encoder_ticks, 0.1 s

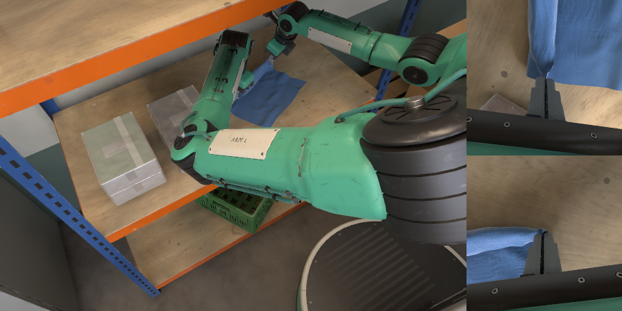R joints 44 -5 -25 48 8 -67 0, 792 -56 656, 40 7 -92, 36 -93 9, 2. L joints 51 21 -63 70 46 -81 -28, 699 151 668, 16 2 -99, -93 -34 -16, 1. Torso joints 576. Camera 5 480 1412, 54 -23 -81, -49 -87 -7
2552,1989,1765,2594,2144,1282,2053,2,2633,2288,1334,2845,2569,1130,1731,1,576

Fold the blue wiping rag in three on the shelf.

2558,1991,1765,2579,2162,1227,2027,0,2626,2284,1321,2841,2591,1125,1750,0,576
